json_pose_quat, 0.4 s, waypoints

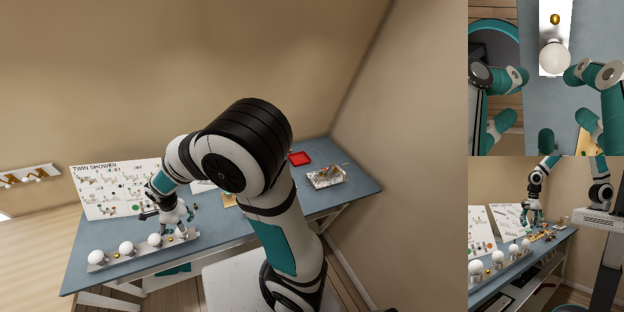R 377 283 202, 0 0 -100, 61 -79 0, 63, tips 0 -39 146, 38 -12 147, 23 32 147, -23 32 147, -37 -12 146. Base. Camera 18 165 910, 66 -21 -72, -30 -95 0
{"arm": {"position": [0.377, 0.283, 0.202], "rotation": [0.001, 0.947, 0.321, -0.002], "gripper": 0.063, "thumb": [0.000, -0.039, 0.146], "index": [0.038, -0.012, 0.147], "middle": [0.023, 0.032, 0.147], "ring": [-0.023, 0.032, 0.147], "little": [-0.037, -0.012, 0.146]}, "base": [0.000, 0.000, 0.000]}

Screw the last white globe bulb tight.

{"arm": {"position": [0.361, 0.270, 0.218], "rotation": [0.002, 0.947, 0.321, -0.005], "little": [-0.037, -0.013, 0.146]}}
